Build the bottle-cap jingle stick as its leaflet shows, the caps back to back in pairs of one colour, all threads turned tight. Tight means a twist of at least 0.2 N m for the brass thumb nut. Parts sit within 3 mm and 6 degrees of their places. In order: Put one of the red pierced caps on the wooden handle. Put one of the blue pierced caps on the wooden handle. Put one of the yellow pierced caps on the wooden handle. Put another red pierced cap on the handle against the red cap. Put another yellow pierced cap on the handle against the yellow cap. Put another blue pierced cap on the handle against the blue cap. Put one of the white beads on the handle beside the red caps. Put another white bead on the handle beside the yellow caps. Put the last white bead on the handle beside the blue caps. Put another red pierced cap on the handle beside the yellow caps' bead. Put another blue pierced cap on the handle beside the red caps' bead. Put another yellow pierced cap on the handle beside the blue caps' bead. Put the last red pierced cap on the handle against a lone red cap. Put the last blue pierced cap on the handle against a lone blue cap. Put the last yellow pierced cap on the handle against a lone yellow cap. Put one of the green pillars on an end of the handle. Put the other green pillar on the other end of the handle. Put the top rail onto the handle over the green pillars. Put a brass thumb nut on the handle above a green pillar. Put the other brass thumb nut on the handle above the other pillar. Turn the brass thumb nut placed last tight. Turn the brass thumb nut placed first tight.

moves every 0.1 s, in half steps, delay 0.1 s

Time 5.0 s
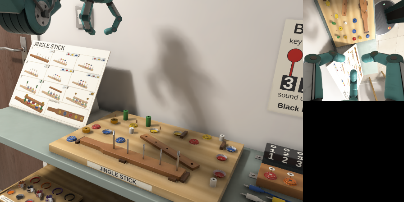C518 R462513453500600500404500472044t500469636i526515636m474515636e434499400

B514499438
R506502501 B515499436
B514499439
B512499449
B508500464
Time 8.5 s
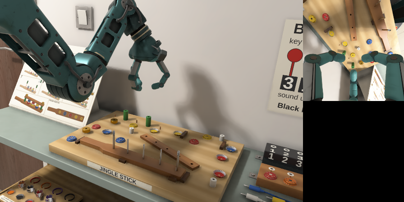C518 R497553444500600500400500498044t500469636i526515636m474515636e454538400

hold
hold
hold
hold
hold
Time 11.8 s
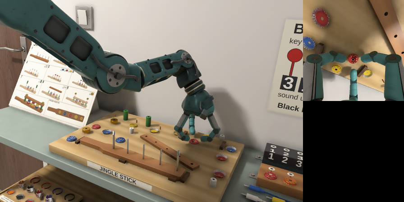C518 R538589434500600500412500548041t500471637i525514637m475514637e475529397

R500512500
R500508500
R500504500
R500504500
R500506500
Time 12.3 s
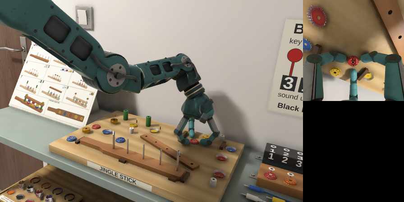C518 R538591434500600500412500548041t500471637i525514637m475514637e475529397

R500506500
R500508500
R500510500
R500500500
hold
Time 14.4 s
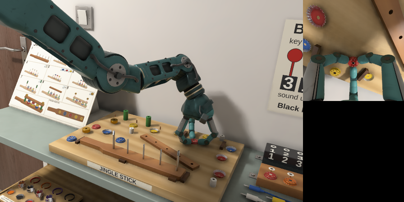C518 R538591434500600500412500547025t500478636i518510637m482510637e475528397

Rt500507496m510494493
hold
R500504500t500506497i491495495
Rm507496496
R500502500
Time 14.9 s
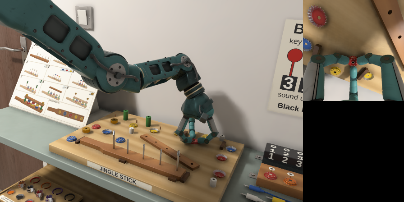C518 R538590434500600500412500547021t500480635i516509635m485509635e475528397

hold
R500500500
R500498500
R498496500
R489486496
R472476486500496500500
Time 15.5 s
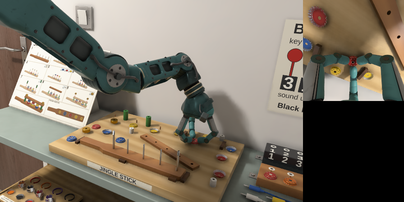C518 R537589434500600500412500548020t500480635i515509635m485509635e474530397

R448470473500484500500
R426468463500476500500
R409468455500472500500
R406470452500468502500
R404470452500468502500
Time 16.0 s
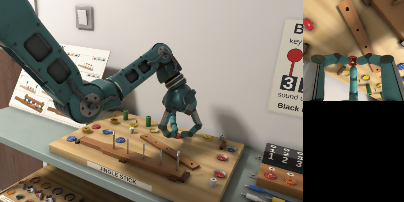C518 R518581424501600501404500528020t500480635i515509635m485509635e458546384

R406470452498468502500
R404470452498468502500
R408470453498470502500
R417474459500472502500
R431480466500476502500i493495495m507495496
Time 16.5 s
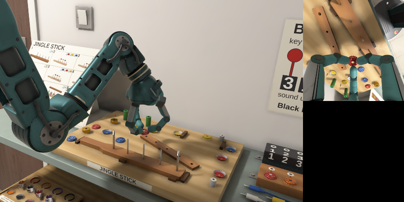C518 R494573412501600500400501501020t500480635i515509635m485509635e443555371

R453486478500484502500i493494495m507495496
R474492489500490502500i493494495m507495496
R487496495i493494495m507495495
R493500496i493494495m507494495
R496500497i493494495m507494495
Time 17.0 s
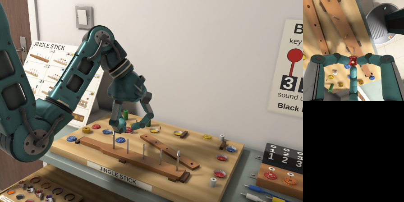C518 R487571409500600500400500492020t500480635i515509635m485509636e439557367

Ri493494495m507494495
Ri493494495m507494495
R500500500i493494494m507494495
Ri493494494m507494495
Ri493494494m507494495
R500500500500498500500i493494495m507494495
Ri493494495m506494495
Ri493494494m506494495
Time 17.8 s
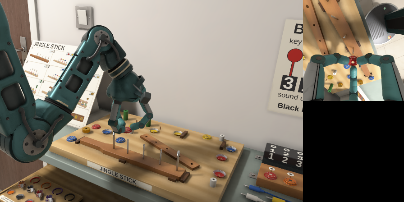C518 R486571409500600500400500492020t500480635i515509636m485509636e439557367

R500502498i493494494m506494495
R506512491i493494494m506494495
R511522484i493494494m506494495
R509520486i493493494m506494495
R503514495i493493494m506494495
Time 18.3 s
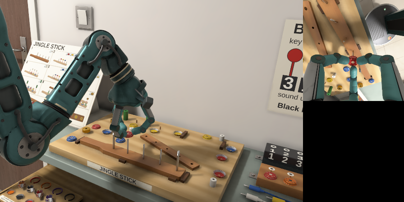C518 R488574406500600500400500492020t500480635i515509635m485509636e437557364

R500510500i494493494m506494495
R500512502i494493494m506493495
R500514500i494493494m506493495
R498518500i494493495m506493495
R500526498i494493495m506493495
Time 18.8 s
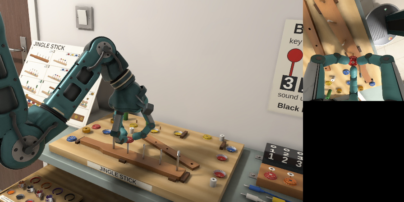C518 R488578406500600500400500492020t500480635i515509635m485509636e436558362

R500532500i494493495m506493495
R500534500i494493495m506493495
R500530500i494493495m506493495
R500522500i494493495m506493495
R500514500i494493495m506493495
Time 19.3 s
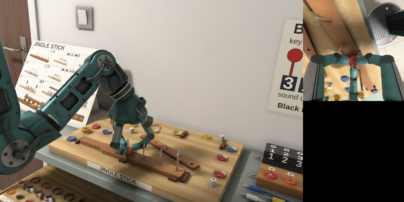C518 R488586406500600500400500492020t500480635i515509636m485509636e433558359

Ri494493495m506493495
R500502500i494493495m506493495
Ri494493495m506493495
Ri494493495m506493495
Rt500504498i495495496m505495496
Rt500501499i498498499m502498499
R500498500t500499500i501500500m499500500
Rt500498500i501501500m499501500
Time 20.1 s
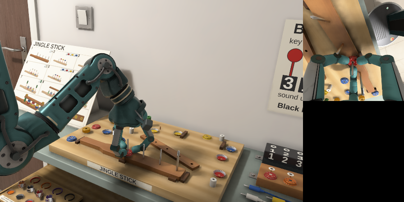C518 R488587406500600500400500492020t500480635i515509636m485509636e433558359

Rt500498500i502501500m498501500
Rt500495500i506504500m494503500
Rt500495501i507504501m493504501
hold
hold
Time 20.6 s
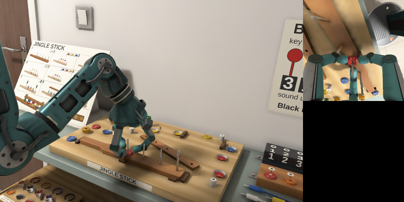C518 R488586406500600500400500492033t500474636i521512636m479512636e433558359

hold
hold
R500498500
R500494500
R500480500
R499466504
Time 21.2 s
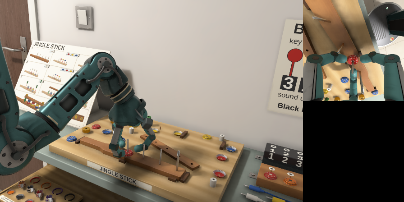C518 R488584406500600500400500492036t500473636i523513636m477513636e433558360

R494456519498492500500
R489452536498484500500
R484464548500476500500
R483480554500468502500
R483492556500464502500
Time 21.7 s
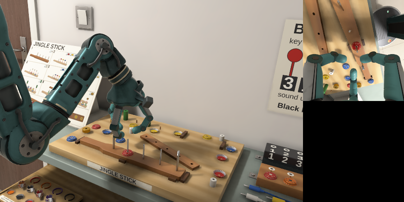C518 R485575415500600499403500475036t500473636i523513636m477513636e438557368

R485498556500464500500
R485510554502464500500
R485520552502464500500
R488534540502466500500
R491544527500468500500
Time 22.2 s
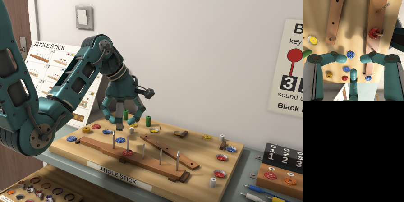C518 R481579429500600500416500445036t500473636i523513636m477513636e438556371

R496540511500476500500
R499526504502486500500
R500514500502494500500
hold
R500502500
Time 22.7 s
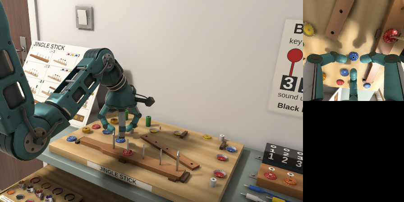C518 R480585431500600500424500435036t500473636i523513636m477513636e437557369

hold
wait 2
R500510498
R501520496
R501524496
R500522498
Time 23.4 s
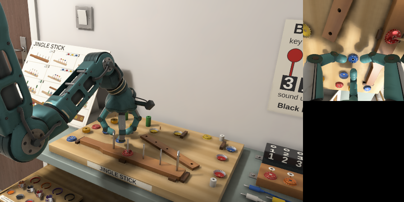C518 R481588430500600500424500435036t500473636i523513636m477513636e436557367

R500518500
R500512500
hold
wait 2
Rt500507500i496498500m504498500
hold
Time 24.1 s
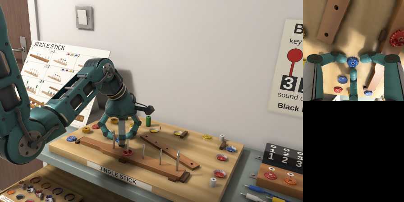C518 R481591430500600500424500435036t500473636i523513636m477513636e436557366

Ri496497500m504497500
Rt500504500i496497500m504497500
Ri496497500m504497500
Rt500498500i498499500m501500500
Rt500501498i496498497m504498497
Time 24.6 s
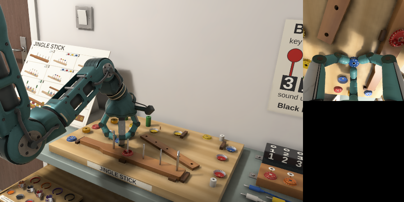C518 R481591430500600500424500435025t500480637i518511637m481511637e436557366

Rt500504496i492495494m508495494
Rt500507495i490494492m511494492
Ri491495494m510494494
Rm509495495
R500502500t500506497i492495496m509495495
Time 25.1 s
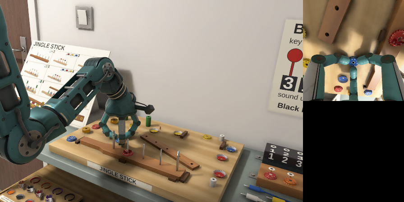C518 R481590430500600500424500435021t500481635i516509635m484509635e436557366

hold
R500500500
hold
R500498500
hold
R500496500
R500486498t500506497m509494493
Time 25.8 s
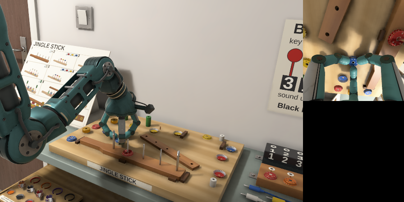C518 R481590430500600500424500435020t500481635i516509636m484509635e436557366

R503470496500504500500
R516456483500512500500
R535444458500524500500
R551446437500534500500
R562458423500538500500
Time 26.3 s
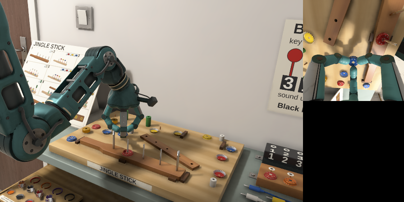C518 R485580424500600500417500445020t500481636i516509636m484509635e439556368

R568472416498538500500
R568476414498538500500
R565478421498536500500
R557480432498532500500
R543484448498524500500
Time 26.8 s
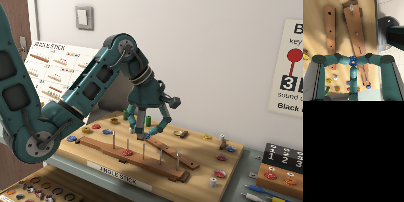C518 R503572403500600500403500476020t500481636i516509636m484509635e446555366

R525492468500516500500i493495496m510494492
R513496484500508500500
R508498491498504500500
R505498495
hold
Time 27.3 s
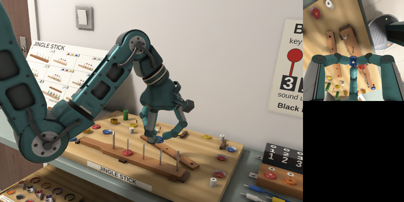C518 R508570396500600500401500487020t500481636i516509636m484509635e448555366

hold
Rt500505498i493496496m504498500
Rt500504499m502499502
Rt500500504i500500504m497502508
Rt500500505i501500505m499501506
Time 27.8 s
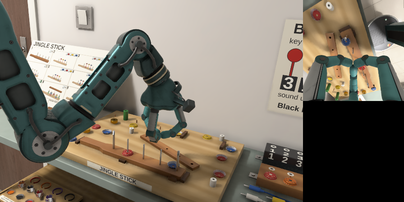C518 R508570396500600500401500487001t500490632i507504632m493504631e448555366

Rt500501504i500500504m500500505
Rt500504501i497498501m503498501
Rt500505500i496498500m504498500
R497500504t500496500i505503500m496502500
R487504516500496500500t500489500i510506500m491505500
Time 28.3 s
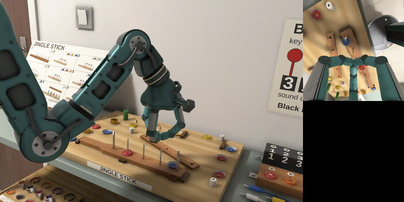C518 R508570396500600500401500487000t500491637i507504637m492504637e448555366

R473508531500490500500t500486499i514508499m486508499
R457514552500478500500t500486500i513507500m487508500
R445518571500468500500
R437520579500462500500
R435520581502462500500
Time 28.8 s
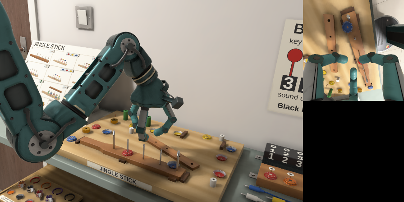C518 R498574409500600499405500469035t500474637i522513636m478513637e443556368

R435522579502462500500
R438526575502464500500
R446532565502466500500
R459534551502472502500
R478532528502482502500
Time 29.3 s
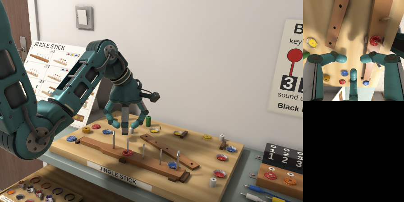C518 R482581428500600499420500440037t500473637i523513636m477513637e438556369

R492524511502492500500
R498514502
R500504500500498500500
hold
hold
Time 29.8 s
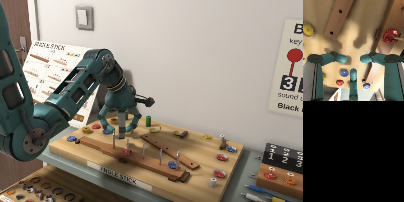C518 R481585430500600500424500435037t500473637i523513636m477513637e437557368

hold
R500494500e500494500
R500480500e500480500
R500464500e500464500
R500452500e500456502
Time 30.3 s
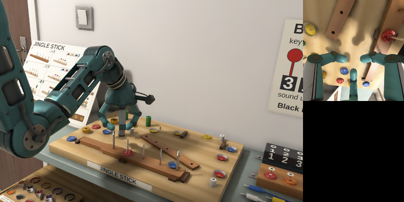C518 R481581430500600500424500435037t500473637i523513636m477513637e437553368

R500444500e501454504
R500448500e502456502
R500456500e500458500
R500464498e498460498
R500474498e497460493
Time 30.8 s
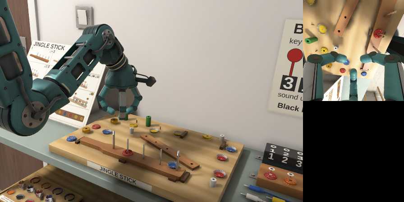C518 R481568430500600500424500435037t500473637i523513636m477513637e437541369

R500488500
hold
hold
hold
hold
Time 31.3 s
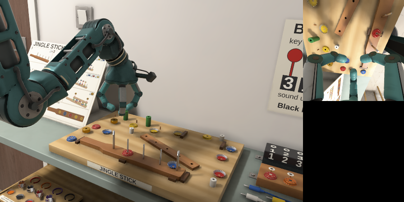C518 R481567430500600500424500435037t500473637i523513636m477513637e437538368

R511500488500502500500
R524504474500506500500
R544508456500514500500
R561510441500522500500
R571512431500528500500
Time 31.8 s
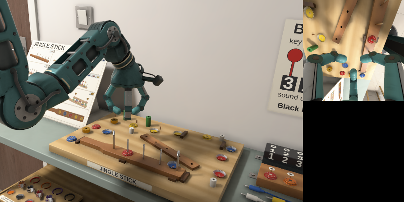C518 R489568422500600500418500442037t500473637i523513636m477513637e438539365

R574514427500530500500
R574514425500528498500
R574514425500528498500
R572516427498530500500
R571520431498528500500
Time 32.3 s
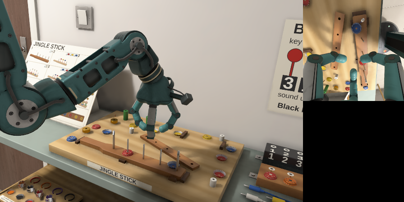C518 R509572402499600501406500466037t500473637i523513636m477513637e441539362

R559530442498524498500
R543538458500520498500
R523534478500514498500
R507524493498508498500
R500514500
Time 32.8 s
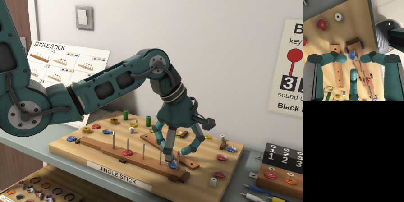C518 R518580393500600500402500481037t500473637i523513636m477513637e444538361

R498508500
R500502500500500500500
hold
hold
hold
R500508500
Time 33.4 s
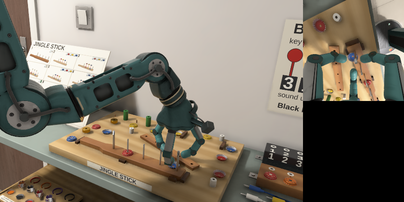C518 R518581393500600500402500482037t500473637i523513636m477513637e443538361

R500518500
R500526500
R500524500
R500518500
R500512500
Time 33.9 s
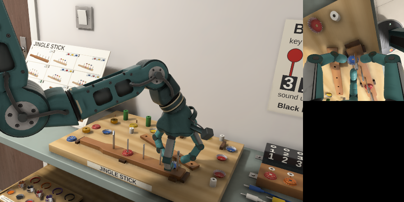C518 R518586393500600500402500482037t500473637i523513636m477513637e443539360

hold
hold
hold
Rt500506500i496497500m505497500
hold
hold
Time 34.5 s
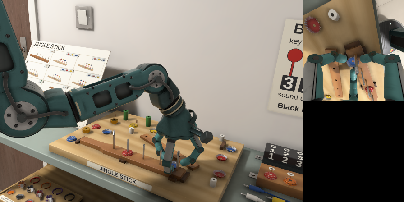C518 R518587393500600500402500482033t500476637i522513637m478512637e443539360

Rt500503500i496497500m505497500
Rt500503500i496497500m505497500
Rt500499499i499500499m501499499
Rt500500498i497498498m503498497
Rt500501497i496498496m504498496
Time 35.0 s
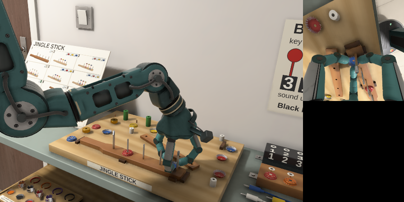C518 R518587393500600500402500482024t500479637i518510637m483510637e443539360

Rt500503498i495497497m505497497
R500498500
R498488502t500503499
R495472505
R489452512
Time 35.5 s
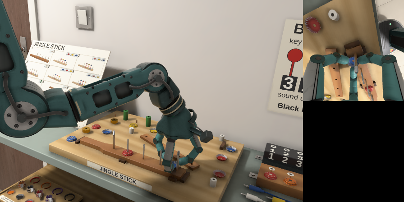C518 R518585393500600500402500482024t500479636i518510636m483510636e443539360

R488430518
R479436534498500502500
R463464560493502505500
R450490574482504509500t500504498i494496496m506496496
R449502571473506513500i493496496m507496496
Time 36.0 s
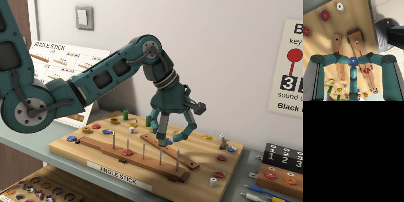C518 R511573402498600496402498483024t500479636i518510636m483510636e445537367

R445506562468506516500t500505498
R439510551466506516500
R432512541466506516500
R430514535468506516500
R429516530469506514500
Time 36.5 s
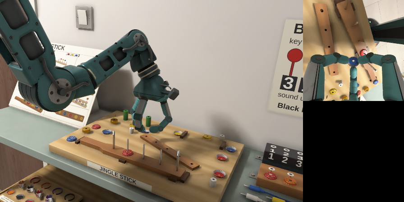C518 R495575416484593468402481491024t500479636i518510636m483510636e449532383

R429518530468506516500
R429518530466508516500
R431518531466508516500
R431522527469506514500
R435526520471506514500
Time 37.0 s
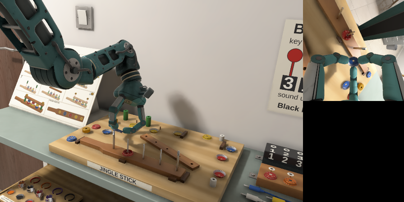C518 R476579423470576443406467506024t500479636i518510636m483510636e448523399

R447526508477506512500
R468522498489504506500
R483516493t500504498i494496497
R493510493t500503498i495497498m505497497
R499504496500500500500
